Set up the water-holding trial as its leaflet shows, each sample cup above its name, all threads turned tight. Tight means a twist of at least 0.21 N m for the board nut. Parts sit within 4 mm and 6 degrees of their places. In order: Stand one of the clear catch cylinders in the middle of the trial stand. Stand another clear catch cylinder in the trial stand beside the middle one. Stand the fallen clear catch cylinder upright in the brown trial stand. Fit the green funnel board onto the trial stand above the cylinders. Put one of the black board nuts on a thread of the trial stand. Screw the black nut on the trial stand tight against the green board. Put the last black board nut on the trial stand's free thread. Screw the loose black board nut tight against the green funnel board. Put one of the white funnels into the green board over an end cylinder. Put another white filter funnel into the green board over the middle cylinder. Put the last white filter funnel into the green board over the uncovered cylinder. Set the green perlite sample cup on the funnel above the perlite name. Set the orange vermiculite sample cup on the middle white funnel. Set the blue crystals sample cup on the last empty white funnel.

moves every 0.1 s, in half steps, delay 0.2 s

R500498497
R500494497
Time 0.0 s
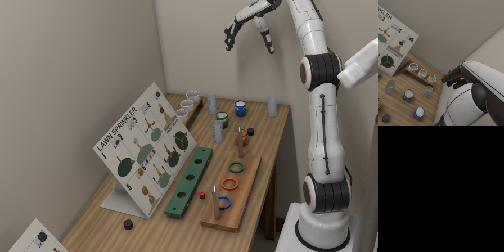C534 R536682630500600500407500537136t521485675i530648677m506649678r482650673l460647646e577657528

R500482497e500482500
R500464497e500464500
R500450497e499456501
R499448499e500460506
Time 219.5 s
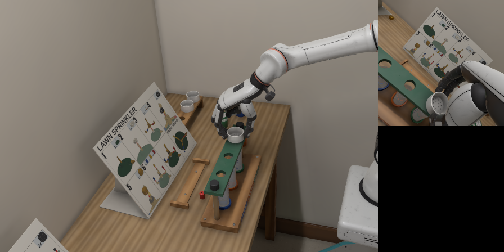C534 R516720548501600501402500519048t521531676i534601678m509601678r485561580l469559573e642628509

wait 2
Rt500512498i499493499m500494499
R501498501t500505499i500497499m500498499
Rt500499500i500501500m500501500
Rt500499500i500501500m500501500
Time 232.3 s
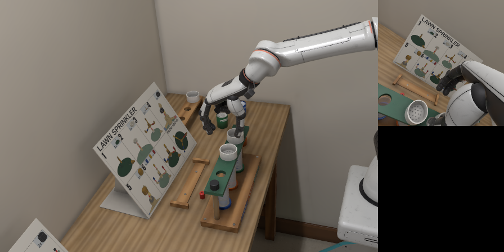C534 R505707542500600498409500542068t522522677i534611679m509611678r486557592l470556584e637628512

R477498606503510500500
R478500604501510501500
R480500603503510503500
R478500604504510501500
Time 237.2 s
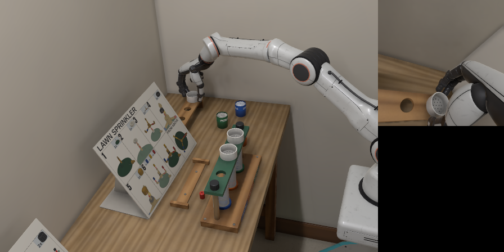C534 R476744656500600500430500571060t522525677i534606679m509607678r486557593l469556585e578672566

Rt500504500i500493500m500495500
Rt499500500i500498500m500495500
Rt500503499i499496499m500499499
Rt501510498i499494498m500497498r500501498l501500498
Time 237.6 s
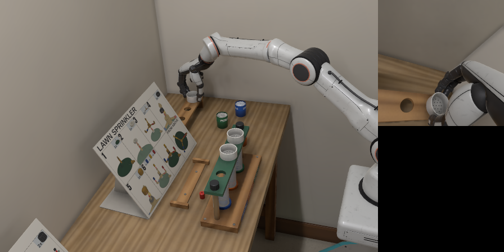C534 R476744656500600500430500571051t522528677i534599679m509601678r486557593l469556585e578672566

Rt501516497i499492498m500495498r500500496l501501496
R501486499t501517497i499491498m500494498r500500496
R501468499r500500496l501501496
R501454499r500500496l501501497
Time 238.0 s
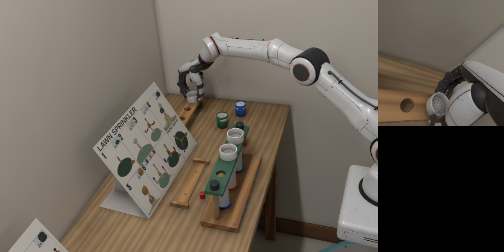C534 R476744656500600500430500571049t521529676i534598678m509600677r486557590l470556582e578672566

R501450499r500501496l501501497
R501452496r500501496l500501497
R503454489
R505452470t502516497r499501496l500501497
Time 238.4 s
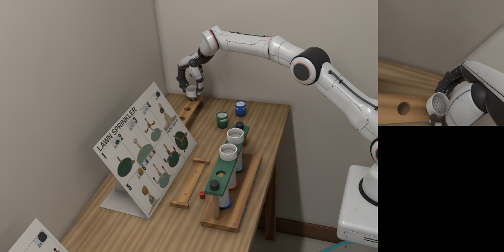C534 R476736656500600500430500571049t521529676i534598678m509600677r486557586l470557578e579672565

R508450445
R513448424r499501497l500501497
R516446413
R515444408r500502499
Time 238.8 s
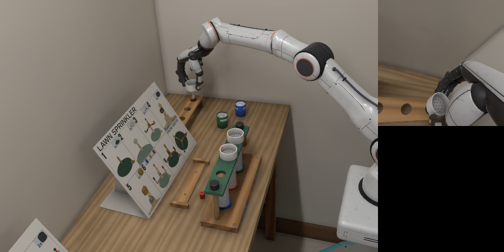C534 R477725648499600500430499571048t521529676i534598678m509600677r486558581l469559574e583659557

R515442406
R512444405
R509448403
R506454403
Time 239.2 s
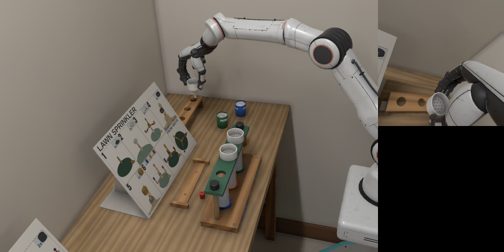C534 R480715631499600501430499571048t521529676i534598678m509600677r486560580l469559573e590648547

R501460400
R494468395
R487480394
R487490394t503516498m499494499r499501499
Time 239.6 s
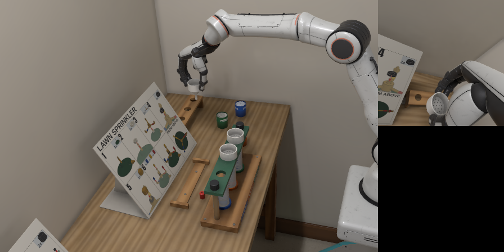C534 R482704607499600501430499571048t521529676i534598678m509600677r486560580l469559572e599638533

R491496392
R498496394
R506498394
R515498394499498499500
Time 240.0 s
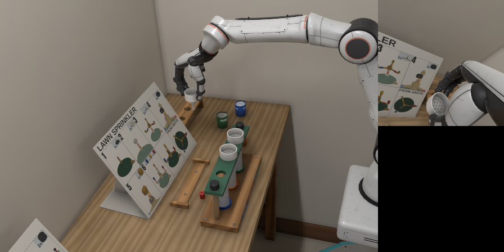C534 R480703584499600501430499571048t522529677i534598678m509600678r485561579l469559572e604634524

R520498394
R523498394
R526500394
R530498396
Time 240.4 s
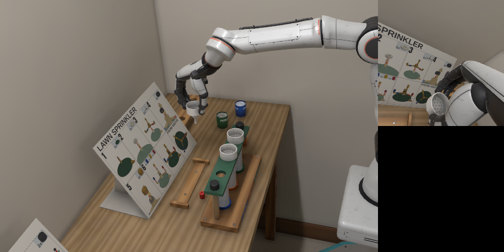C534 R483702564499600501429499571048t522529677i534598678m508600678r485561579l469559572e611631518

R533498399
R535498397
R535500397
R533500399
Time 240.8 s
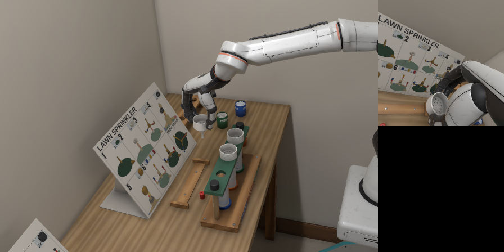C534 R491702539499600501430498571048t522529677i534598678m508600678r485561579l469559572e622629513

R533502399
R533506402
R530514410
R523524434
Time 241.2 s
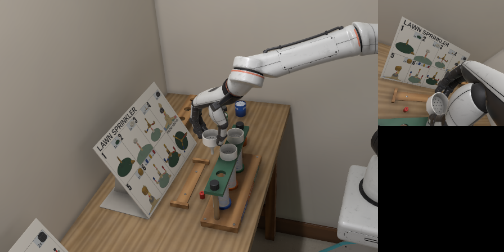C534 R498703517499600502430498571048t522529677i534598678m508600678r485561579l469559572e628628511

R511538468
R503546492t501516497
R501546499
R501530501
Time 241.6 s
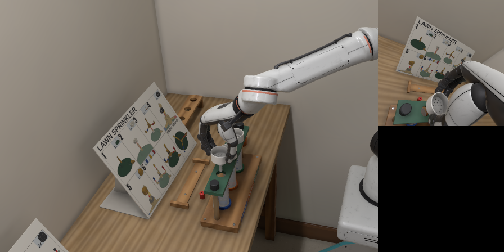C534 R502708506499600502430498571048t522529677i534598678m508600678r485561579l469559572e629628511

R503512503
hold
hold
R501498501
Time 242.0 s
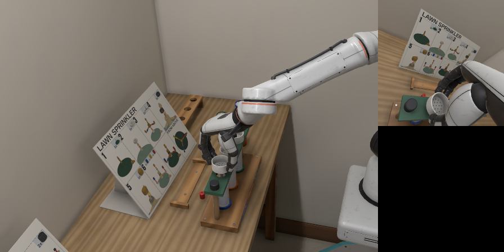C534 R502715506500600501429500571048t522529677i534598678m508600678r485561579l469559572e627628511

hold
hold
R501500504
hold
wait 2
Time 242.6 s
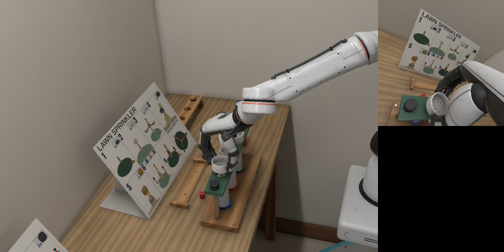C534 R502715506500600500429500571048t522529677i534598678m508600678r485561579l469559572e627628511

R501500501
R501504501499500499500
R500508500
R500510500497500500500
R501510501
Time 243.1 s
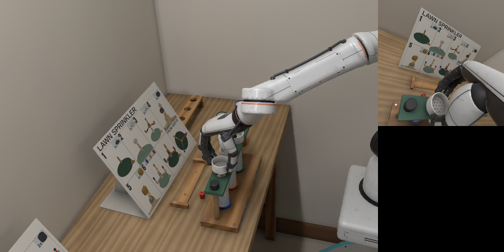C534 R502716506501600500429501571048t522529677i534598678m508600678r485561579l469559572e626628510

R501510501
R501508501
R503510500
R501510501
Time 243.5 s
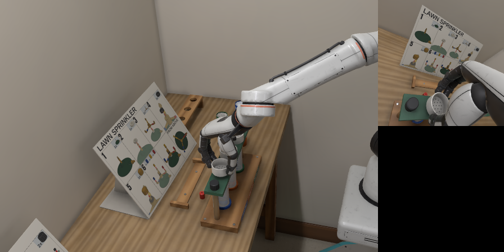C534 R502719506501600499429501571048t522529677i534598678m508600678r485561579l469559572e626628510

R501510501
R501506501
hold
hold
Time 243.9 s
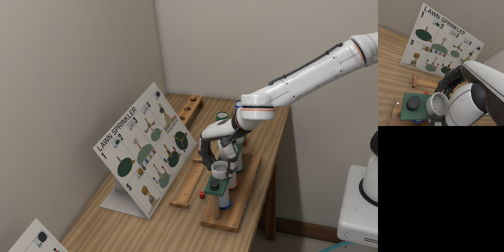C534 R502721506501600499429501571048t522529677i534598678m508600678r485561579l469559572e625628510

Rt500512498i499493499m500495499
Rt500504500i500498500m500498500
R504496501t500499500i500501500m500501500l500500501
Rt500499500l500500501
R501498501t500499500i500502500m500502500l501500500
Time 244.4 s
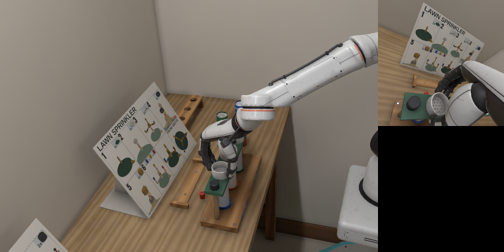C534 R502721506501600499429501571050t521528677i534599679m509601678r485561579l469559572e625628510

Rt500498500i500502500m500502500l501500500
R501498501t500495500i500506500m500505500r500499502l501499501
R503492500t500497500i500506500l500499502
R501474501t500500499r500498508l501498504
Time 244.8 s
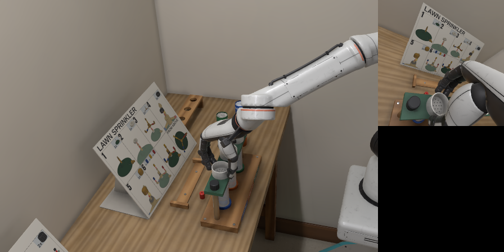C534 R502721506501600499429501571057t521525677i534603679m509605678r485560580l469559573e625628510

R503456506t500502500r500498506l501497508
R504444527r500499504l501499505
R505444551i499500499r501498505l500500504
R507460579l501500502
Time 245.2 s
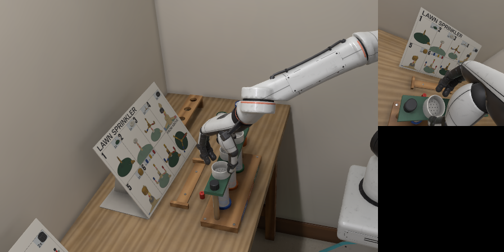C534 R502713508501600499429501571060t521525677i534607679m509607678r485558587l469556580e628628511

R508478598r500500503l501500502
R509490611r500501502l501500502
R509496611r500501502
R509500611r500500502l500499502
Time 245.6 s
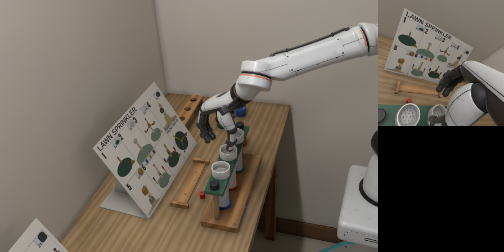C534 R502707524501600498429502570060t521526677i533607678m509607678r486557591l470556583e631628512

R508498609
R509498608
R509500611
R509500611
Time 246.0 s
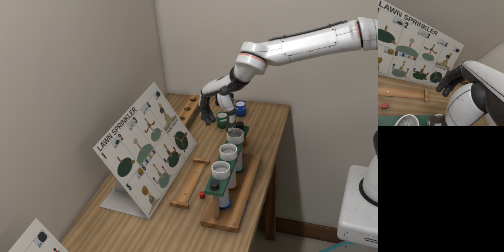C534 R504707551501600498429503570060t521526677i533607678m509607678r486557594l469555585e631628513

R509502611
R509510611504502501500
R508516609
R508528603
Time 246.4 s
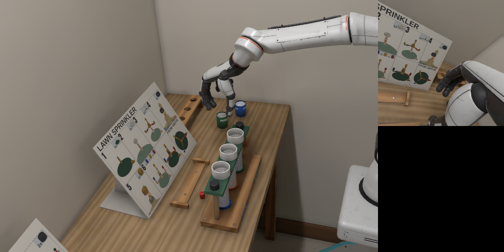C534 R504707572501600498429502570060t521526677i533607678m509607678r486557594l469555585e627628515

R509540602
R509550594
R508558589
R507568585
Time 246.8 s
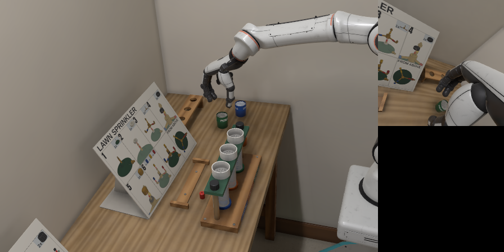C534 R505716597501600498429502570060t521526677i533607678m509607678r486557594l469555585e617630523

R507574579
R507576577
R506570572
R506558561
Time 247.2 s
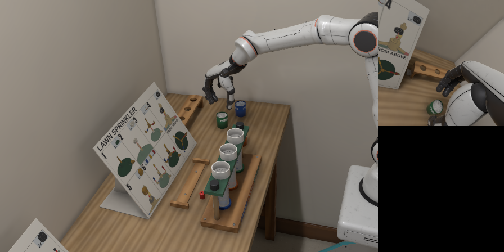C534 R506729612501600498429502570060t521526677i533607678m509607678r486557594l469555585e611633531

R505542543
R504522521
hold
hold
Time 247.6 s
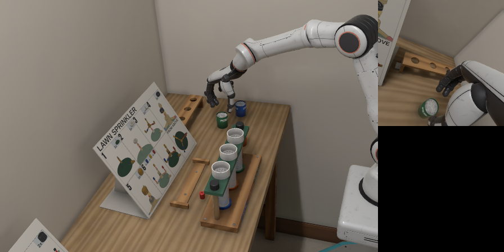C534 R506741625501600499429502571060t521526677i533607678m509607678r486557594l469555585e604638540

hold
hold
hold
R500498497
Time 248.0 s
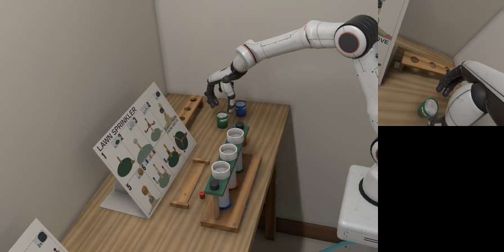C534 R506741625500600499429501571060t521526677i533607678m509607678r486557594l469555585e604638540

hold
hold
hold
R500512497501500501500
R500528497
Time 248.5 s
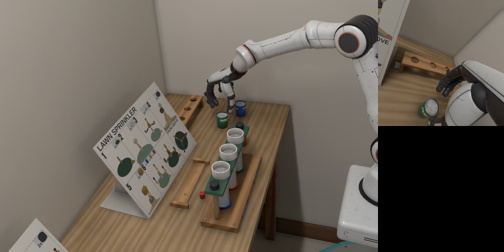C534 R506741625500600499429501571060t521526677i533607678m509607678r486557594l469555585e604638540

R500540497
R500538497
R501534499
R501526499
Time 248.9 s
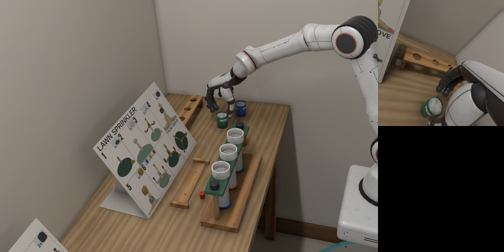C534 R506749624500600500429500571060t521526677i533607678m509607678r486557594l469555585e602639542

R501512499
R501504499
hold
hold
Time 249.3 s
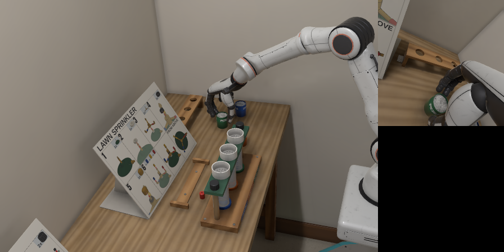C534 R506752624500600500429500571060t521526677i533607678m509607678r486557594l469555585e601640543

Rt500504500i500498501m500497500
Rt500506500i500496501m500494500
Ri500495500
Rt500505500i500493500m500494500
Rt500505500i500494500m500494500
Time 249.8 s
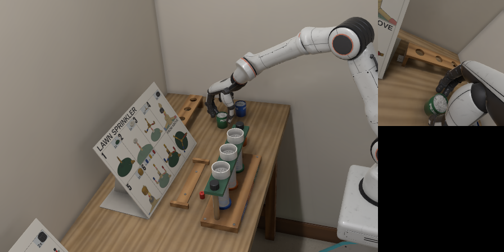C534 R506753624500600500429500571052t521530677i533604679m509603678r486557594l469555585e601640543

Rt500505500i500494500m500494500
Rt500501500i500493500m500499500
Ri500497499
Rt500508498i500498499m500496498r500501499l501500499
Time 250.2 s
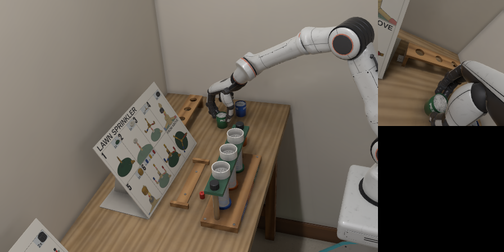C534 R506753624500600500429500571042t521534677i534597679m509597679r486557594l469555585e601640543

Rt501514497i499496499m500494498r500500496l501501496
R503494497t501512497r500500496
R502476493t501511498i499494499r500500496l501501496
R503454486m500494498r500500496l501501496
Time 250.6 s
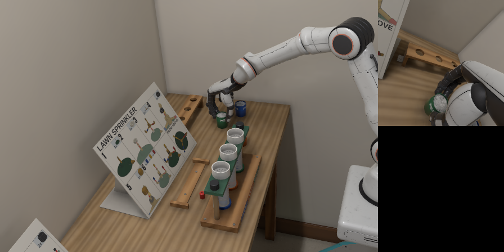C534 R506753624500600500429500571040t521535677i534596678m509597678r486557591l470556582e601640543

R505428473t501512498m500493498r500500496
R505410462r499501496l500500497
R504402455r499501496l500500497
R505400453t501513497i499493498r500501496l500501497
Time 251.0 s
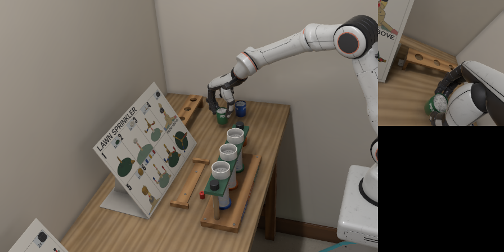C534 R506741620499600500429499571039t521535677i534596678m509597678r487557586l470557578e607636536

R505400451t501515497m500492498r500501497l500501497
R507398449t501516497i499493498r500502498
R507404441r499502498l500501498
R508414431m500492497
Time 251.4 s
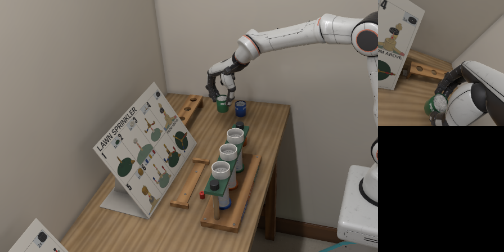C534 R508720610499600501430499571039t521535677i533595678m509596678r486558581l469558574e615631527

R510428415r499502499
R513448404
R512472394
R512492391
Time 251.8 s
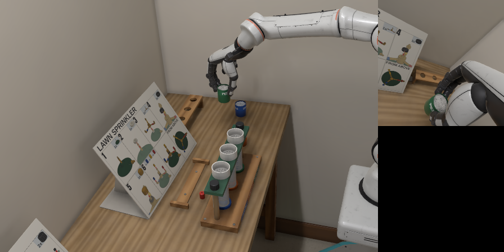C534 R510703594499600501430499571039t521536677i534595678m509596678r485560580l469559572e626628517

R512504388
R512508391
R512512391
R512512400
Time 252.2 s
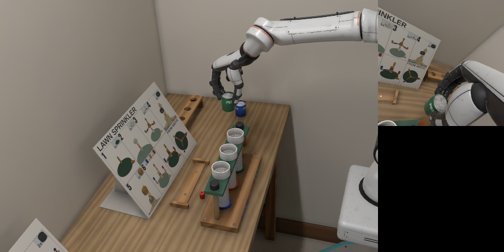C534 R512702574499600501430498571039t521536677i534595678m509596678r485561580l469559572e634628512

R512512417
R507508441
R503506469
R502502490
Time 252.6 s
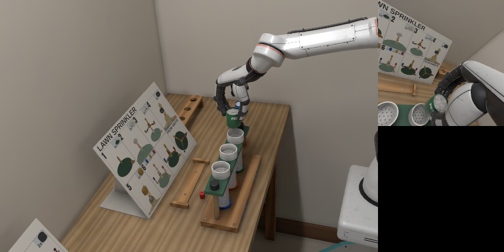C534 R516704551499600501430499571039t521535677i534595678m509596678r485561580l469559572e644628510

hold
Rt501511497i499495499m500494498r500501499
hold
hold
